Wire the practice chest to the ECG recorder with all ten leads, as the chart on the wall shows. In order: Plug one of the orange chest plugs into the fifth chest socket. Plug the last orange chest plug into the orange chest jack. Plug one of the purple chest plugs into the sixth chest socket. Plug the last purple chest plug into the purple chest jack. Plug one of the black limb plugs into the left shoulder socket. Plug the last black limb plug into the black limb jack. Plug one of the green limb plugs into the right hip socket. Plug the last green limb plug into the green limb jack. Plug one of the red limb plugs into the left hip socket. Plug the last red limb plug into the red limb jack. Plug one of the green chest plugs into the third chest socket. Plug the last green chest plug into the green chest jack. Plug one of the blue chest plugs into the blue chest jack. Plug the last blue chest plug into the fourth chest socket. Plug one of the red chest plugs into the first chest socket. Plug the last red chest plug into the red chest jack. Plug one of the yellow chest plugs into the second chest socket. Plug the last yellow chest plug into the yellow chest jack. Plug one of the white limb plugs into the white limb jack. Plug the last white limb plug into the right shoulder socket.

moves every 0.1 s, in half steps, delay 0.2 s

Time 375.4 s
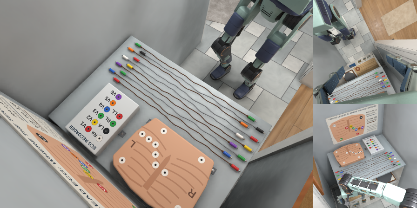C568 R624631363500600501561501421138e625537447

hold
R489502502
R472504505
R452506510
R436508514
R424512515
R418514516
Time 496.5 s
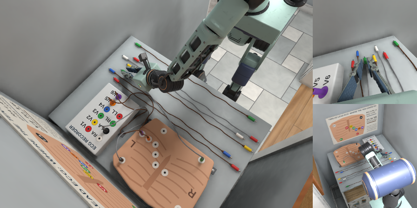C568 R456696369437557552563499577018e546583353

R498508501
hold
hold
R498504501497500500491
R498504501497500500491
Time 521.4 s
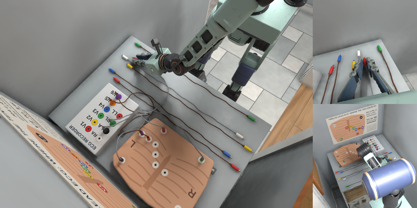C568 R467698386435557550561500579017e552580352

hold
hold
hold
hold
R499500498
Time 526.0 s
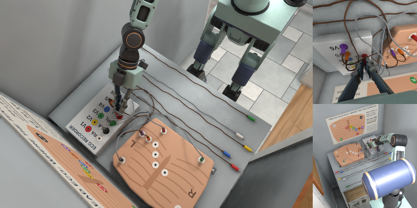C568 R454683321472582450587500451011e518566402

R500516503
R501520504502500499500
R501522504
R501524504
R501526504
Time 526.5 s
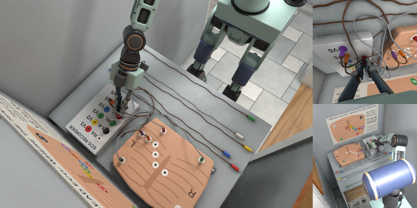C568 R454685320472581449587500451010e516568403

R501526504
R501518504
R501514504
R500508503
R500504503
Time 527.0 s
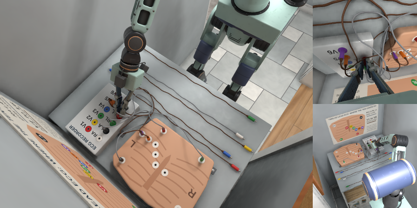C568 R454687320471581449587500451011e515569403

R498500501
R500498503
hold
hold
R500498503500500500510
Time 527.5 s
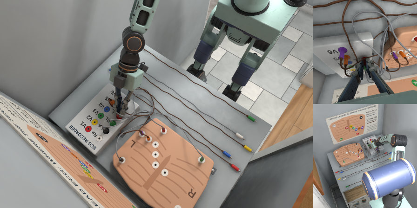C568 R454687320472582450587500452011e516568402

R500498503500500500507
hold
hold
R503494503
R506482510
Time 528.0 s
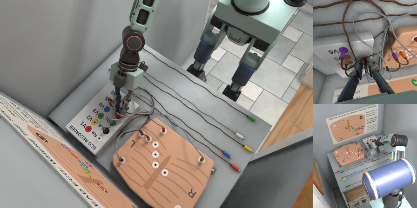C568 R454686321472582450587500452018e516568402

R513464521
R517450530500502497500
R521440537502506493500
R528434539502510487500
R540436534504514480500
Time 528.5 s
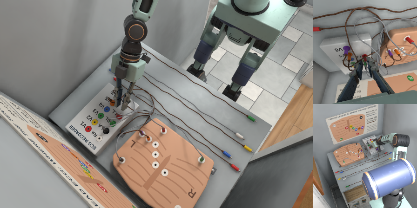C568 R457678326473582450587499450018e521562406

R556446529506518474500
R571460518505522469500
R579476509505524469500
R584488502507524468500
R587496497507522468500
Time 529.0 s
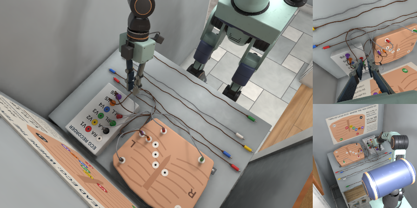C568 R471663334483589457575484436018e537549406

R585500496507522468500
R584500494507522468500
R584502494505522469500
R584502494507522471500
R584500497505522469500
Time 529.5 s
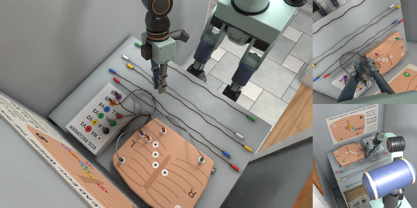C568 R492662333499593464555470422018e547545403

R583500495505522469500
R583500495505522469500
R583502495505522469500
R581502497505522469500
R581502497507524468500
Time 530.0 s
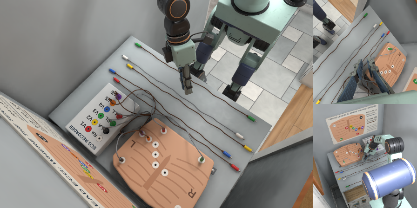C568 R517662332519592467524463410018e553543403

R581502497505522469500
R583502495505522469500
R581502497505522469500
R578502496505522469500
R580508498505522469500
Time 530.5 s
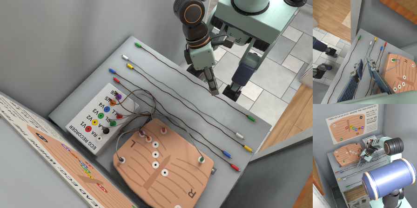C568 R538663331536587466496465407018e555542402

R577518498507522471500
R570534496505524469500
R557550493504524471500
R544566494504522471500
R529576494507522471500
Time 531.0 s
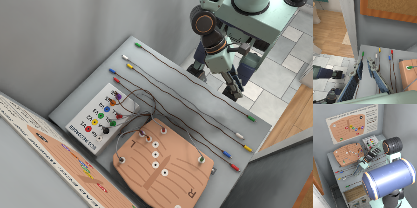C568 R560668329552575460464477410018e554543400

R518578493507522471500
R508572494505522472500e415574459
R503560497505520475500e429570469
R502546499503516482500e446558483
R500528497501512489500e467538492
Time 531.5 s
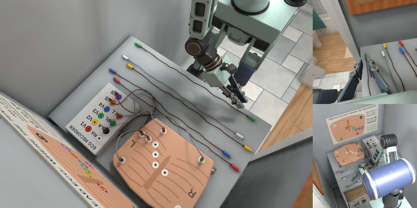C568 R567686327561563452443493418018e532559388

hold
R500502500
hold
hold
R515502487
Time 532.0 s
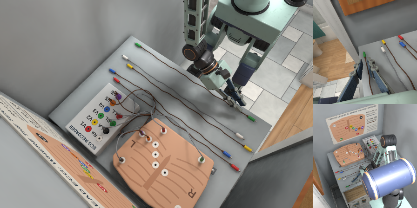C568 R567693327563557448436500423018e524568386

R532506473500498500500
R541512468
R535514470500498500500
R527516477
R521522482
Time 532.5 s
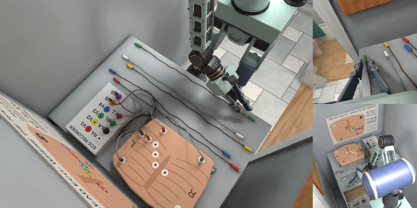C568 R573695321564557448437500422018e525570382

R512520490500500500500
R505516496
R500508500
hold
hold
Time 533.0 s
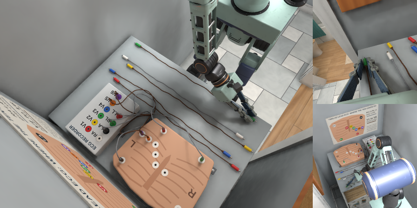C568 R577699318564557449438500422018e524575377

R501504502501500502491
R501504502501500502491
R500504500502500499492
R497504500500500500494
R497502500501500502494
R497502500501500502494
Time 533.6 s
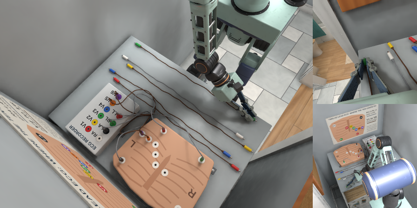C568 R578699318564557449438500422011e524575377

R496494498
R493480498500500503500
R492460497499496508500
R488442495499490514500
R484428490500486521500
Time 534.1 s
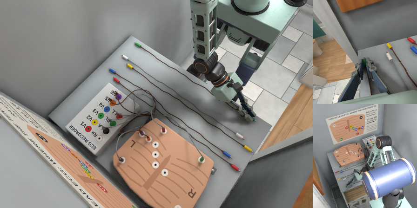C568 R577698318564558449438500422011e525573378

R480418488499482527500
R476412487499480530500
R470414483500480531500
R459418480500478531500
R449426477499478533500
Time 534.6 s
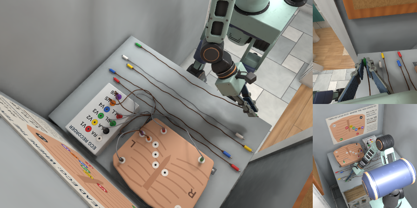C568 R572678315557570457451487414011e545552386

R440440475499480533500
R431456472500480531500
R423474468500480531500
R417488468499480533500
R419498469498480531500
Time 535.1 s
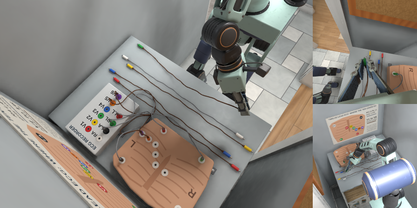C568 R557660310540585467474476406011e559543393

R416500469499480533500
R417500471499480533500
R419500469497480534500
R417500471497480534500
R419502469499480533500
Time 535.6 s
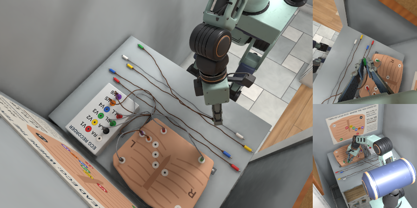C568 R536658302522594472498472404011e557547387

R416502469500480534500
R417502471497480534500
R419504472497480534500
R419512472499480533500
R427528470499480533500
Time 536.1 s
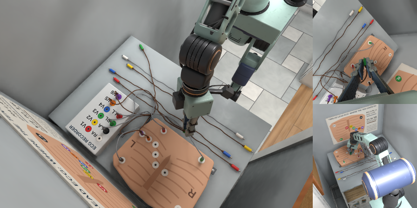C568 R511658293495596473529475407011e555551379

R437550472497480534500
R452566478497480534500
R470576483497480534500
R484570487498482531500
R492560491498484528500
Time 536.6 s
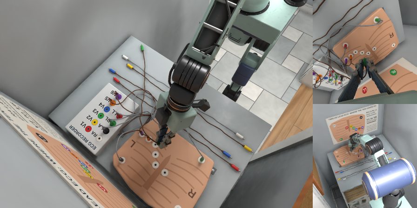C568 R493666286474592469550485415011e553559370

R495544494500488521500
R499530498500492513500
R500518500501496507500
hold
hold
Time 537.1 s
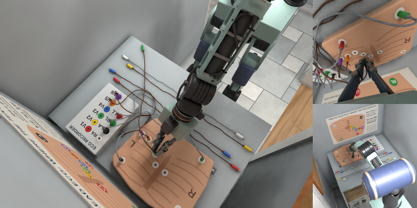C568 R489682283458583463565499424011e560566360

R498502501
hold
R500504500
R500508500
R498512501
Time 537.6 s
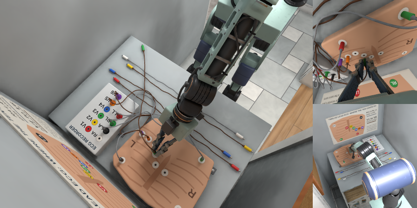C568 R489683283457582463565500424011e561566359

R498512501
R500512500
R501514502
R501518502
R503522503
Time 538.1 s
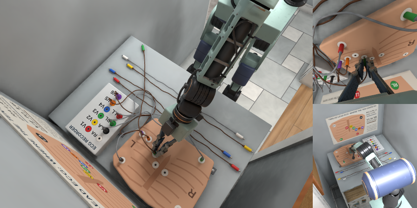C568 R489686283457582462565500424011e561568358

R503524503
R503526503502500499500
R503526503
hold
R503516503
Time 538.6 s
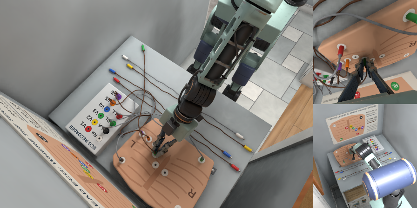C568 R489688283456581461565500424011e561569356

R501510502
R500506503
R498500501
R498498501
hold
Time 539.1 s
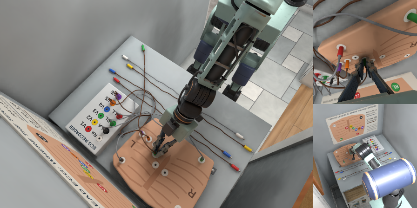C568 R489688283456581462565500424011e561569356

hold
R501498502500500500510
R501498502500500500507
hold
hold
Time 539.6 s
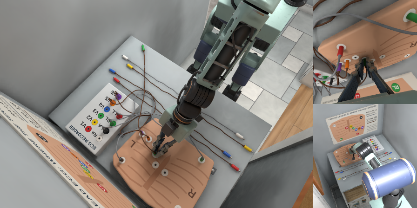C568 R489688283457582462565500424011e560569357

R504494502
R509482508
R519464516503500500500
R525450523
R532438528507496499500
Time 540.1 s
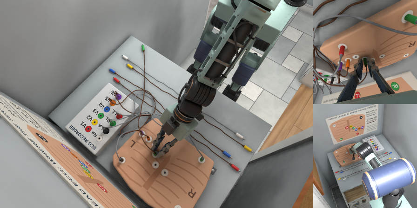C568 R490686284457582462565500424018e561567358

R533430535515492495500
R528432545522486495500
R518440561529484494500
R507456573532482491500
R494472579533480490500
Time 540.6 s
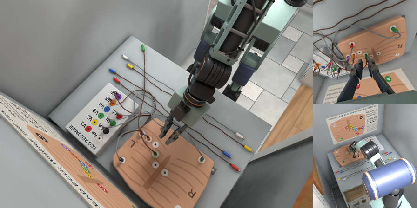C568 R498669293460586468570506429018e565554371

R483486585535480491500
R478494585535480491500
R476498583533480493500
R475502585532482491500
R475502587535482491500
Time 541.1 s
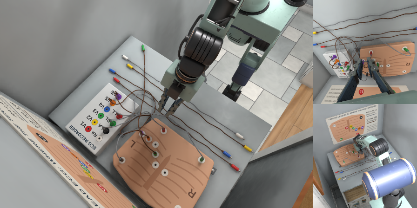C568 R496662315471595490582519446018e559548382

R475502582533482493500
R477502580533480493500
R476502583533480493500
R477502580533482493500
R476504583533482493500
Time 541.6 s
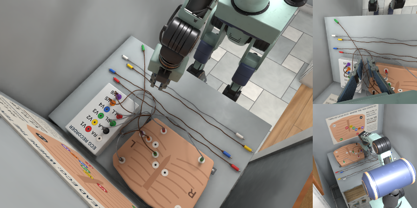C568 R490662335477597512591525467018e554549384

R475504582533482493500
R477504580533482493500
R477506580533482493500
R478510579533480493500
R480520578533480493500
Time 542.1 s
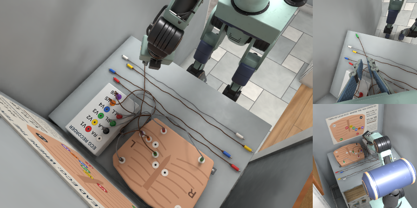C568 R483663360480590539597524494018e550551383

R480536569532482494500
R482554560533482493500
R487570543533480493500
R491576529532480494500
R495574515532480494500
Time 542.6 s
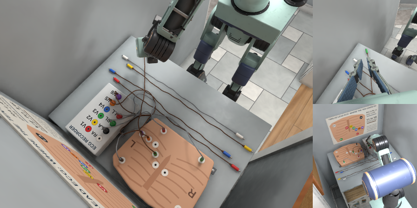C568 R478669379478577559598516515018e544558377

R495562507526482494500
R497548503522486495500
R498526501512492498500
R501512502504496499500
hold
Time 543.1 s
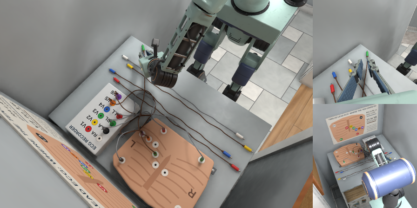C568 R476688384471559575593501536018e538576363

hold
hold
R496506517500506500500
R491512536500510500500
R489514543500512500500
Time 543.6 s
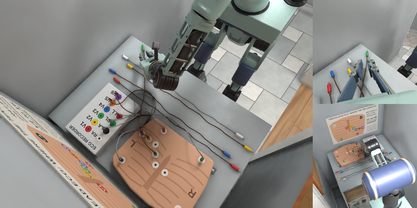C568 R476689384470557576593500537018e538578361

R491514542500512500500
R491518539500510500500
R491520539500512500500
R492522533500512500500
R492522525500510500500
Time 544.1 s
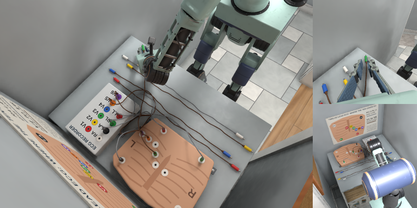C568 R474693394477557579596500528018e532581364

R496520514500506500500
R498514507
R500508503
hold
hold
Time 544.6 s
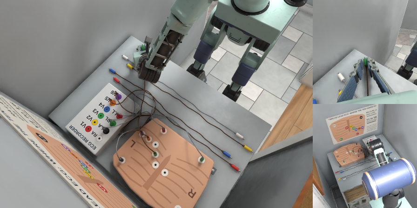C568 R472698401484557581598500520018e528585364

R500502500498500501491
R500502500498500501491
R500504500500500500482
hold
R500502500
hold
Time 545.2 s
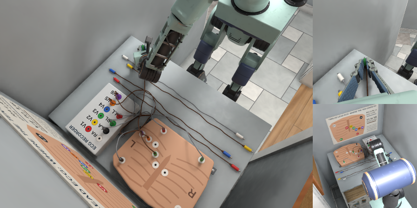C568 R472699401484557581598500520011e528586364

R499494498497500500500
R498480494
R495458491493502501500
R491442487484504503500
R490428485477508504500
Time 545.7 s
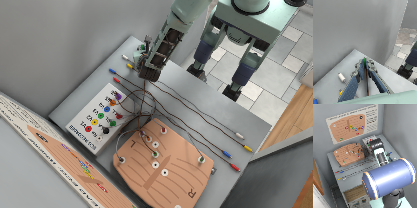C568 R472697401484558580598500520011e528584365

R490416482470512505500
R486410475467514504500
R482404463466514503500
R474412451466512503500
R468422435464512504500
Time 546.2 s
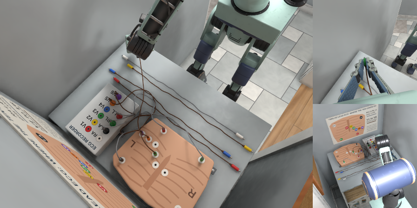C568 R469677396487575565599508511010e534563380

R465442425465514506500
R461468417465512506500
R459484412465512506500
R459494409463512506500
R458500407463512506500
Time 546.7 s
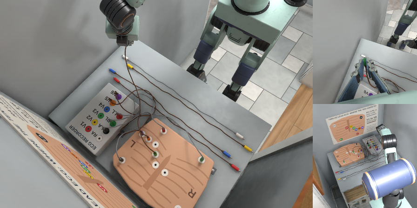C568 R461659377489592539599513495011e536555390

R458502407464512507500
R459502406464514507500
R459502406463512506500
R459504409463512506500
R459508409461512507500
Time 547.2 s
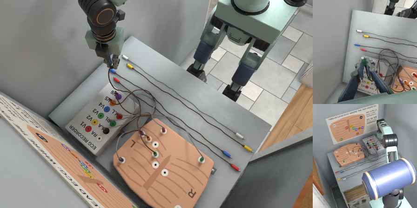C568 R450658352487599508597514479011e529561390

R462524412462512508500
R464548420464514507500
R471568438463514506500
R482576463463512506500
R489572481464512507500
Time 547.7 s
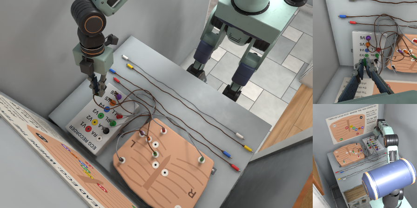C568 R439663328481596477593509463011e522568389

R494558492470510507500
R497546497477508504500
R500534497486506502500
R500522497493502501500
R502510499497500500500
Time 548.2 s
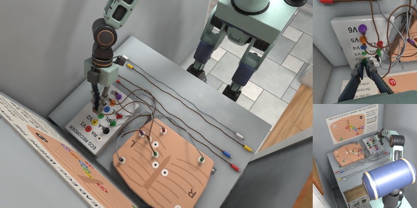C568 R435680322473584453588501453011e513573399

hold
hold
hold
hold
hold
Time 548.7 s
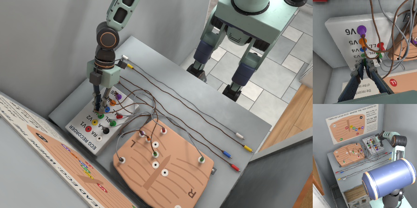C568 R435682321473582450588500452010e511575401

hold
R501506502
R501510502
R500512500
R500512500
R500512500
R501516502
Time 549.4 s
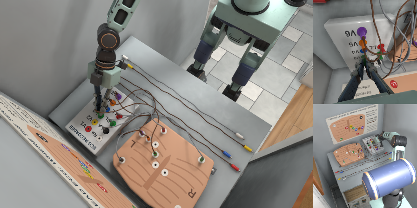C568 R436684322473582450588500452010e511576401

R503520503500500500500
R503522503
R503526503
R503528503
hold
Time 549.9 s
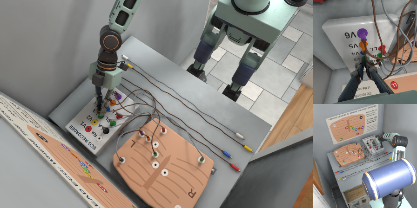C568 R436686322471581449588501452010e509577403

hold
R503514503
R501508502
R501504502
R501500502
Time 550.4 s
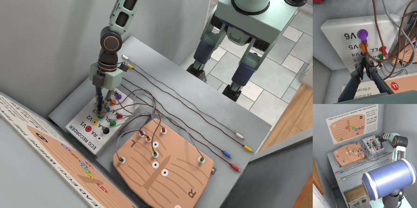C568 R436687322471581449588500452010e509578403

R501498502
hold
hold
R501498502500500500510
R501498502500500500507
